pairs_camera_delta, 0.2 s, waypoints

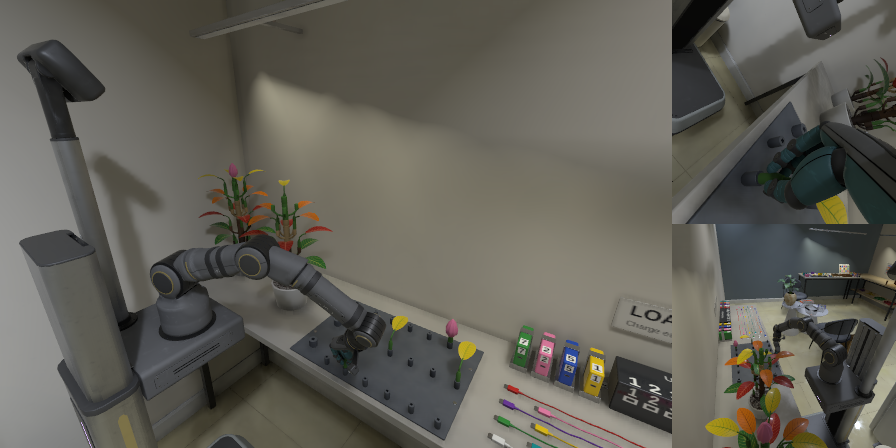R 25 387 893, 20 82 54, -79 -19 58, 5, tips 13 28 104, 20 45 106, 6 46 105. Base. Camera 715, -2 -94 -34

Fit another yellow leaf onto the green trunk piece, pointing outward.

position x=+0 y=-18 z=-7 rotation rx=+0.0 ry=+0.5 rz=+0.2 grip=-5 thumb thumb_x=+1 thumb_y=+6 thumb_z=-1 index index_x=-1 index_y=-3 index_z=-1 middle middle_x=+0 middle_y=-2 middle_z=-1 | base forward=+0 left=+0 turn_left=+0.0
